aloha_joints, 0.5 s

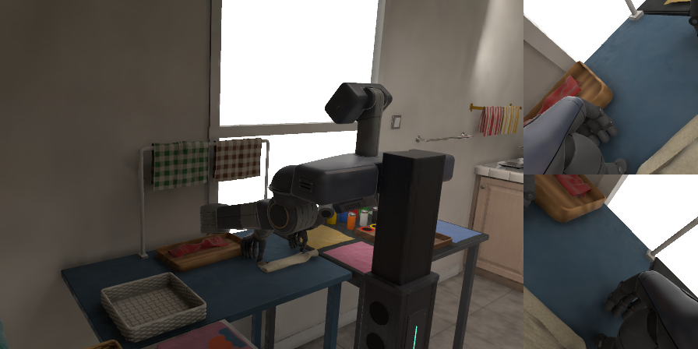R joints 57 78 -112 87 51 -34 42, 565 -259 17, 4 0 -100, 98 18 4, 31, tips 15 24 124, 21 70 125, 4 70 125, -13 70 122, -27 72 109. L joints 9 72 -101 74 35 -59 75, 566 -41 16, 4 0 -100, -98 17 -4, 31, tips 15 -24 124, 21 -70 125, 4 -70 125, -13 -70 121, -28 -72 110. Torso joints 564. Base. Camera -689 894 706, 78 -59 -22, -59 -80 4
[0.153, 1.252, -1.765, 1.294, 0.611, -1.032, 1.317, 0.32, 0.015, -0.024, 0.124, 0.021, -0.070, 0.125, 0.004, -0.070, 0.125, -0.013, -0.070, 0.121, -0.028, -0.072, 0.110, 0.996, 1.367, -1.958, 1.517, 0.882, -0.589, 0.742, 0.32, 0.015, 0.024, 0.124, 0.021, 0.070, 0.125, 0.004, 0.070, 0.125, -0.013, 0.070, 0.122, -0.027, 0.072, 0.109, 0.564, 0.000, 0.000, 0.000]

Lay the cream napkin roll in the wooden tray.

[0.170, 1.319, -1.695, 1.350, 0.720, -1.117, 1.247, 0.44, 0.015, -0.018, 0.124, 0.021, -0.075, 0.125, 0.004, -0.076, 0.125, -0.013, -0.076, 0.121, -0.028, -0.078, 0.110, 0.997, 1.493, -1.926, 1.576, 1.057, -0.650, 0.690, 0.43, 0.015, 0.018, 0.124, 0.021, 0.076, 0.125, 0.004, 0.074, 0.125, -0.013, 0.076, 0.122, -0.027, 0.078, 0.110, 0.564, 0.000, 0.000, 0.000]
